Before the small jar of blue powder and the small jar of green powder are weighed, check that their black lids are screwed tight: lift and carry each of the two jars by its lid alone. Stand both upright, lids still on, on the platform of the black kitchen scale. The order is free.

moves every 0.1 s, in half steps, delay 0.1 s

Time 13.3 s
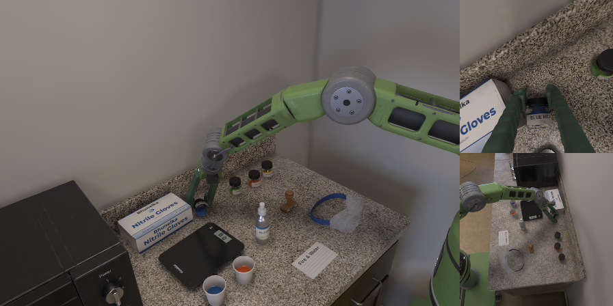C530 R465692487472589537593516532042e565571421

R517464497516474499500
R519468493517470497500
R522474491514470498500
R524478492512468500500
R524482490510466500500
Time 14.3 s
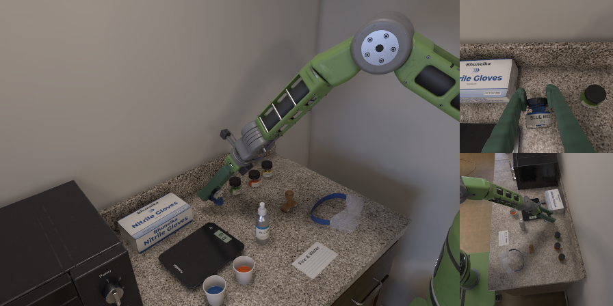C530 R476678483450579534559503580042e578544422

R527500480498464502500
R530502478496464501500
R529502480494464501500
R527502482494464501500
R525502482494464499500
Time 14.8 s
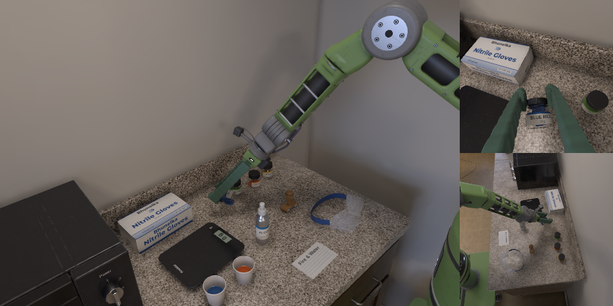C530 R484678477439578513529506596042e586540429

R525502482496464499500
R525502484496464499500
R525502486496466497500
R525506484497464495500
R523506483497464495500
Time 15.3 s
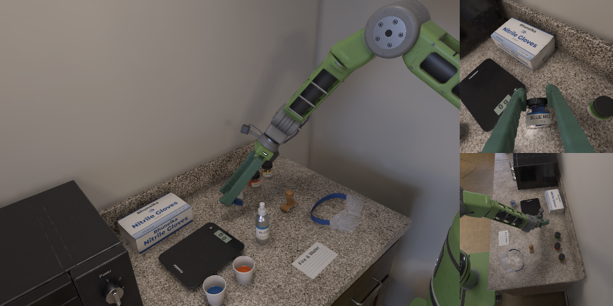C530 R491678473440579490495509599042e590543437

R523508483497466493500
R525510486499466492500
R523510485501466492500
R523514485502466490500
R520520487502466488500
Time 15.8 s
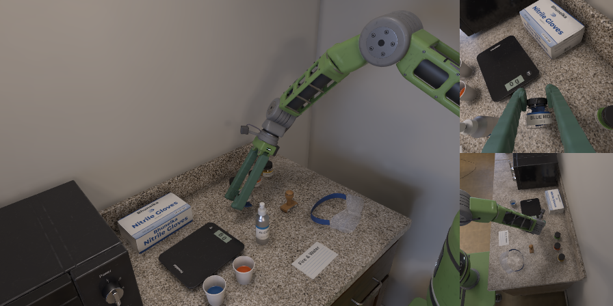C530 R497681468452582470463512592042e590549443

R518524489502468486500
R513526492504470486500
R509528495506474489500
R504526499505482493500
R502520498503492496500
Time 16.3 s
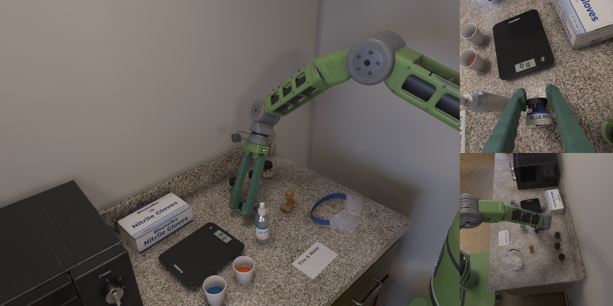C530 R502687466473588461439515578042e584560444

hold
R500502500
R500500500500498500500
R500500500
hold
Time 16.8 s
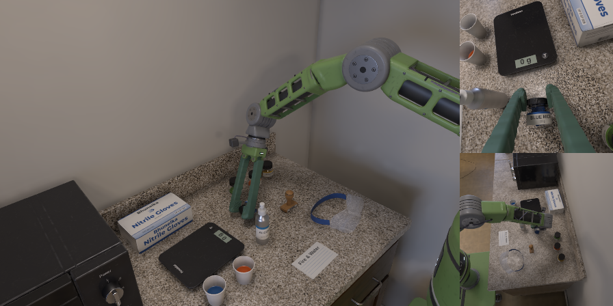C530 R502690465476589461436516575042e583563444

hold
hold
hold
R500506500
R500514500
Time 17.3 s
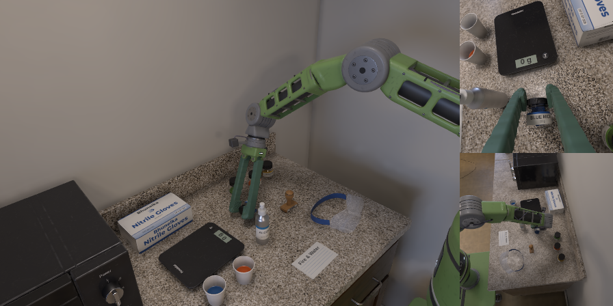C530 R502690466476589461436516575042e583563444

R500518500
R500518500
R500512500
R500508500500500500522
hold
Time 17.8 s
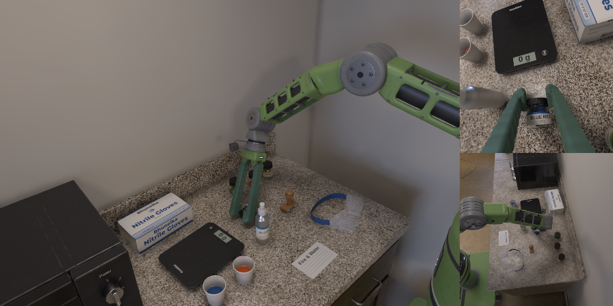C530 R502694465476589461436516575042e582566445

R500502500
hold
hold
hold
hold
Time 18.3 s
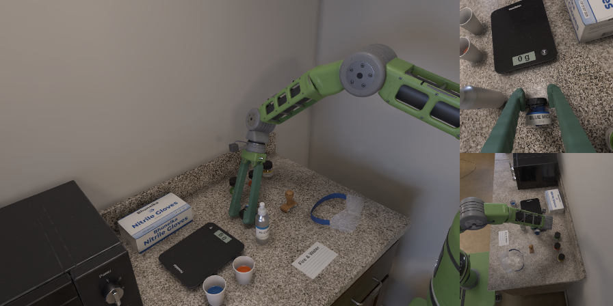C530 R502695466476589461436516575052e582567445

hold
hold
R500498500505500497500
R500494500509500493500
R500490498514498488500
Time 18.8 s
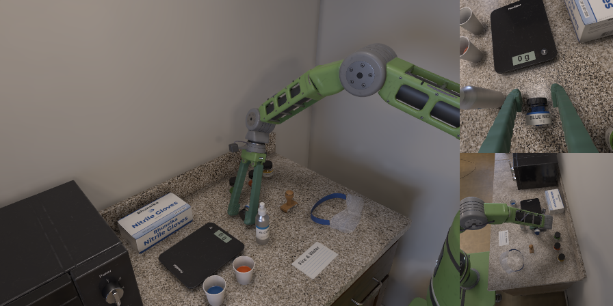C530 R502694466477590462436515575064e581566444

R502490500521496483500
R500490500523496479500
R500490500526496476500
R500490502528496476500
R500490500528496476500
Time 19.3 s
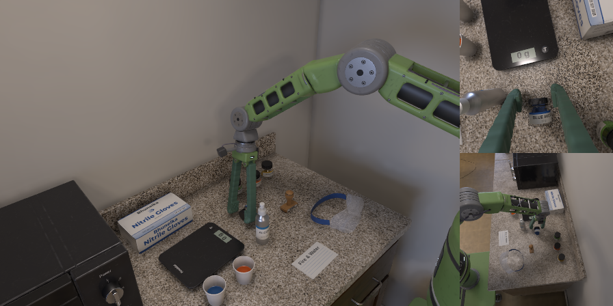C530 R502692466493598479436512576064e576562435

R502492500528498476500
R502494500526498476500
R502496502526498478500
R502496502528498478500
R502496500528498476500
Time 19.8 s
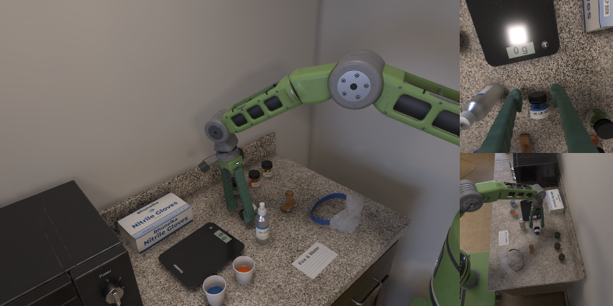C530 R503690466515599505436506577064e568565423

R502498500526498476500
R502502502526500478500
R502500502523500481500
R502500500516500486500
R502500500509500491500
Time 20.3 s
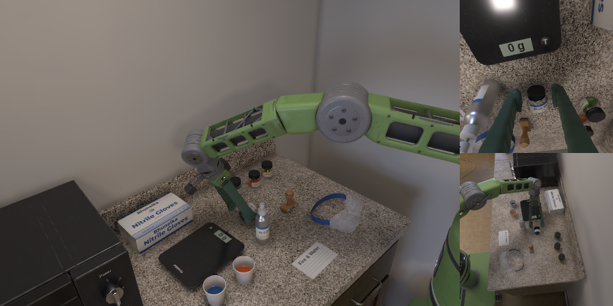C530 R503689466535589528436501577064e559580414

R502502502505500495500
R500500500
hold
hold
R500512500
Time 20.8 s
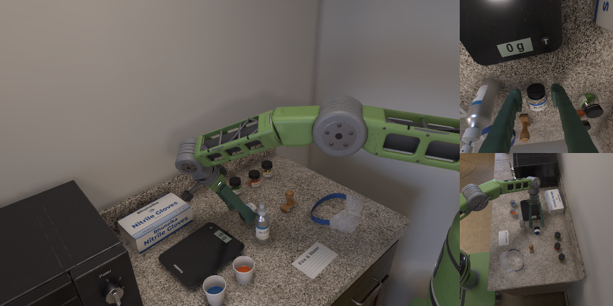C530 R503689466539586532436500577064e558586412

R498522498500502500500
R498528498
R498528500500502500460
R498522500500500500460
R500512500500500500460
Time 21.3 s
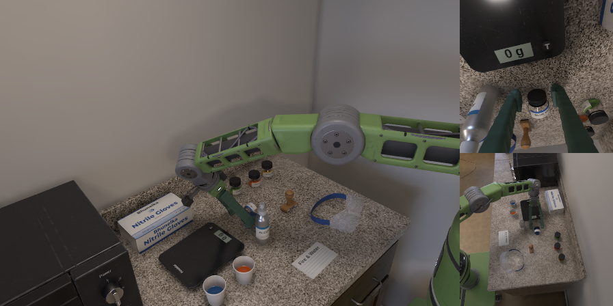C530 R503694466540586531438500578064e557592412

R500504500
hold
R498500500500500502460
R500500500500500502460
R500500500500500500460
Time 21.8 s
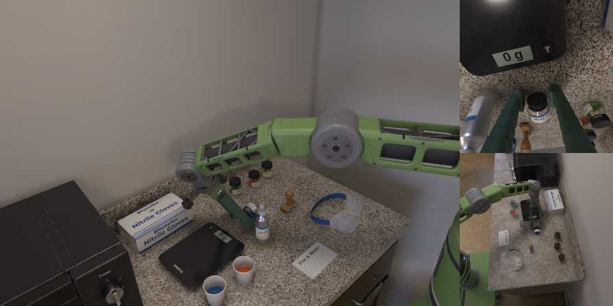C530 R503696466539587531438500578048e557592412

R500500500500500500490
R500500500500500500490
R500500500500500500490
hold
R500498500
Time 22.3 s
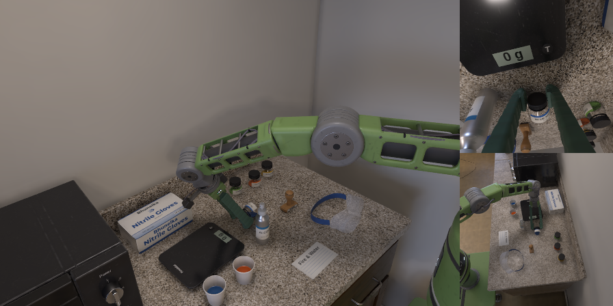C530 R503696466539587531438500578042e557592412

R500486500
R498472500498500502500
R491462493490500511500
R486456486485500520500
R479458478480500525500
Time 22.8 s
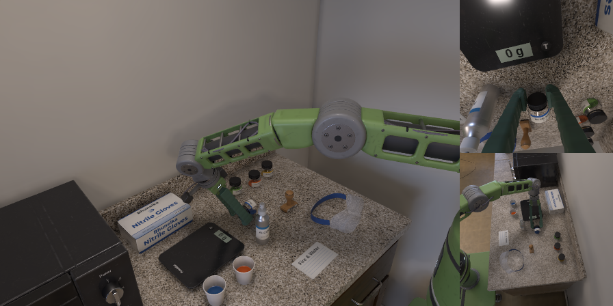C530 R502691466536589529437500578042e558584412

R473466476476500527500
R472474475476500527500
R472478473476500527500
R470480471475500528500
R470484473477500529500
